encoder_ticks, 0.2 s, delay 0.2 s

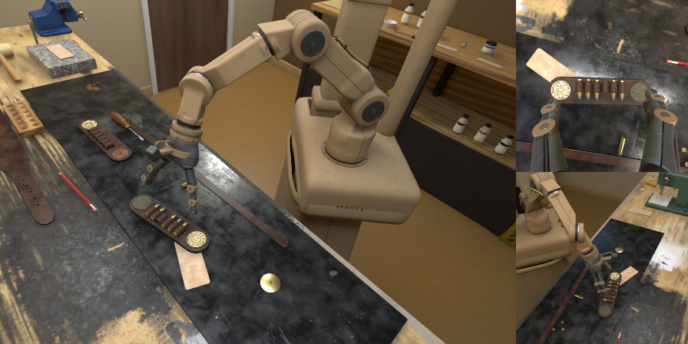R joints 71 43 80 13 46 18, 261 -403 90, 36 -22 -91, -47 -88 3, 106, tips 0 -63 122, 10 62 123, -10 62 123. Torso joints 520. Camera 714 -256 583, -74 5 -67, -3 99 11
2856,2541,2957,2191,2570,2254,106,0,-63,122,10,62,123,-10,62,123,520

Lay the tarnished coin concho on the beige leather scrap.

2830,2656,2870,2208,2533,2270,106,0,-63,122,10,62,123,-10,62,123,520
